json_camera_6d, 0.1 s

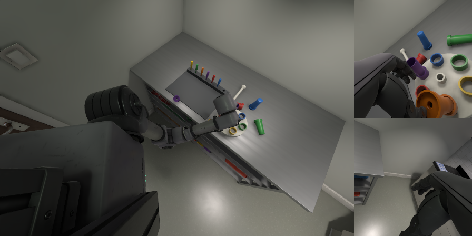R 380 518 198, 0 41 91, 99 -14 6, 96, tips 15 -12 123, 26 105 124, 5 106 125, -16 106 122, -40 102 103. L 277 -31 694, 1 43 90, -70 65 -30, 60, tips 16 -11 123, 24 -85 125, 5 -85 125, -11 -40 66, -27 -38 60. Base. Head 81 66. Camera 1617, 0 -41 -91
{"right": {"position": [0.380, 0.518, 0.198], "rotation": [-0.149, -0.904, 0.401, 0.989, -0.136, 0.060], "gripper": 0.096, "thumb": [0.015, -0.012, 0.123], "index": [0.026, 0.105, 0.124], "middle": [0.005, 0.106, 0.125], "ring": [-0.016, 0.106, 0.122], "little": [-0.040, 0.102, 0.103]}, "left": {"position": [0.277, -0.031, 0.694], "rotation": [0.711, 0.633, -0.307, -0.703, 0.646, -0.296], "gripper": 0.060, "thumb": [0.016, -0.011, 0.123], "index": [0.024, -0.085, 0.125], "middle": [0.005, -0.085, 0.125], "ring": [-0.011, -0.040, 0.066], "little": [-0.027, -0.038, 0.060]}, "base": [0.000, 0.000, 0.000], "head": [1.422, 1.153]}

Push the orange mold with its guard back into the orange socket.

{"right": {"position": [0.379, 0.518, 0.198], "rotation": [-0.149, -0.904, 0.401, 0.989, -0.136, 0.061], "gripper": 0.096, "thumb": [0.015, -0.012, 0.123], "index": [0.026, 0.105, 0.124], "middle": [0.005, 0.106, 0.125], "ring": [-0.016, 0.106, 0.122], "little": [-0.040, 0.102, 0.103]}, "left": {"position": [0.278, -0.031, 0.697], "rotation": [0.711, 0.635, -0.302, -0.703, 0.647, -0.295], "gripper": 0.061, "thumb": [0.011, -0.009, 0.123], "index": [0.024, -0.084, 0.125], "middle": [0.005, -0.085, 0.125], "ring": [-0.012, -0.040, 0.066], "little": [-0.027, -0.038, 0.059]}, "base": [0.000, 0.000, 0.000], "head": [1.422, 1.153]}
